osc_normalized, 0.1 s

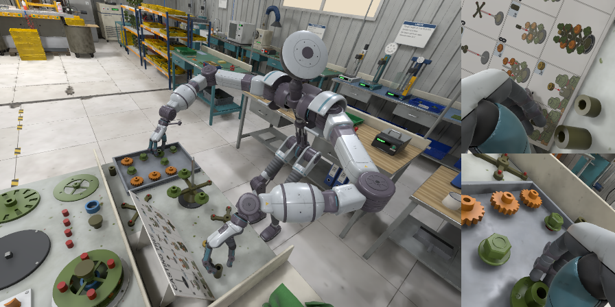R 768 -430 807, 1 1 -100, 91 42 1, 40, tips 21 28 153, 34 88 155, 9 89 155. L 845 419 851, 13 47 -87, -96 27 0, 42, tips 21 -27 153, 34 -89 155, 9 -89 154. Base. Camera 1133 719 1643, -53 -63 -57, -81 57 12

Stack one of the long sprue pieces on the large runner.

[0.000, 0.000, 0.000, 0.000, 0.000, 0.000, 0.39, -0.001, 0.026, 0.000, 0.001, -0.030, -0.001, 0.000, -0.029, 0.000, 0.000, 0.000, 0.000, 0.000, 0.000, 0.000, 0.30, 0.000, 0.000, 0.000, 0.000, 0.000, 0.000, 0.000, 0.000, 0.000, 0.000, 0.000, 0.000]
